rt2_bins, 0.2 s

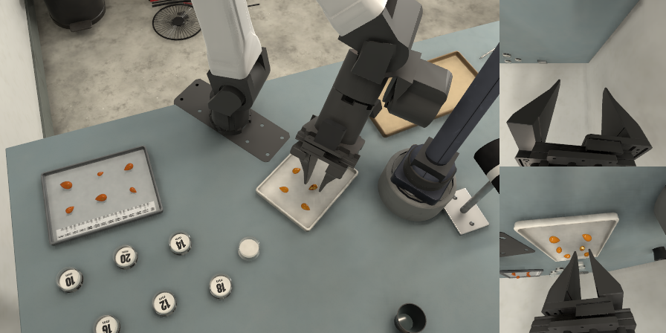R 85 -120 24, 60 5 -80, -9 100 -1, 21. L 264 259 166, 77 -35 -54, 52 83 21, 75. Camera 390 -26 581, -41 -29 -87, -60 80 2

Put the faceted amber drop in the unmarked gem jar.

0 128 128 125 128 128 128 184 128 128 128 128 128 128 0
